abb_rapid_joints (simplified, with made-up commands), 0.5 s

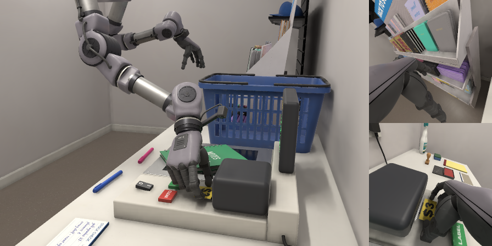R joints 14 12 51 -32 -55 118, 498 -490 4, 34 -1 -94, -11 -99 -3, 33, tips 15 13 111, 24 79 112, 5 43 74, -11 40 66, -27 37 60. L joints -35 8 140 -26 -85 61, 244 372 209, 3 -1 -100, -54 -84 -1, 96, tips 15 12 123, 26 -105 124, 5 -106 125, -16 -106 122, -40 -102 103. Torso joints 741. Base. Camera 644 -1154 329, -27 93 -24, 96 28 0
T_ROB_R: MoveAbsJ [14.0,11.6,51.2,-32.1,-54.9,118.5], v10, fine, tool0;
T_ROB_R: g_MoveTo 32.9;
T_ROB_R: Set_thumb [15.4,13.2,111.1];
T_ROB_R: Set_index [23.8,78.9,111.8];
T_ROB_R: Set_middle [5.0,43.3,74.3];
T_ROB_R: Set_ring [-11.3,40.0,66.2];
T_ROB_R: Set_little [-27.0,37.3,59.5];
T_ROB_L: MoveAbsJ [-35.4,7.7,140.1,-26.0,-85.0,60.9], v10, fine, tool0;
T_ROB_L: g_MoveTo 96.0;
T_ROB_L: Set_thumb [15.0,12.0,123.1];
T_ROB_L: Set_index [25.9,-105.4,124.4];
T_ROB_L: Set_middle [5.0,-106.2,125.3];
T_ROB_L: Set_ring [-16.1,-106.4,121.7];
T_ROB_L: Set_little [-39.7,-102.0,103.2];
Set_torso [740.7];
Set_base [0.0,0.0,0.0];

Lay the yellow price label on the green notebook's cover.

T_ROB_R: MoveAbsJ [14.0,11.6,50.7,-32.3,-54.5,118.8], v10, fine, tool0;
T_ROB_R: g_MoveTo 27.1;
T_ROB_R: Set_thumb [15.8,16.6,109.1];
T_ROB_R: Set_index [23.8,75.7,109.6];
T_ROB_R: Set_middle [5.0,43.3,71.3];
T_ROB_R: Set_ring [-11.3,40.0,63.2];
T_ROB_R: Set_little [-27.0,37.3,57.5];
